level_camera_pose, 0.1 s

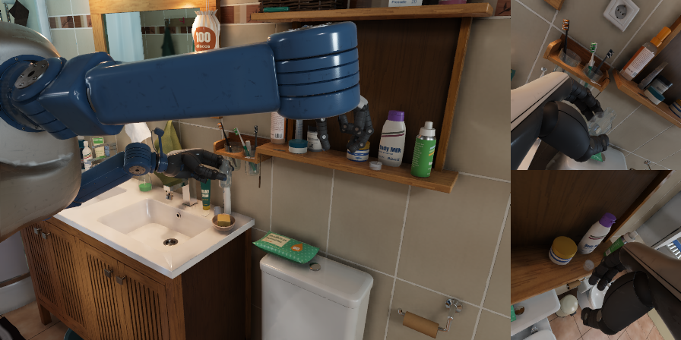R 231 256 946, -2 100 1, 100 2 2, 48, tips 21 32 177, 34 101 178, 9 102 178, -14 57 94, -30 55 85. L -98 404 1112, 91 34 -25, -27 0 -96, 34, tips 21 -39 176, 33 -94 178, 9 -94 177, -14 -61 80, -31 -59 73. Camera 1544, 0 33 94, 100 -1 0
R558564487498600501600502502048t500500500i500500500m500500500r500500500l500500500 L476601528591534475473500404034t500500500i500500500m500500500r500500500l500500500

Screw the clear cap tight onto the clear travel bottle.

R573566488500600500598500480048t500501500m500499500 L484596522590534472471499404019t502478494i499509498m499512496l501500500
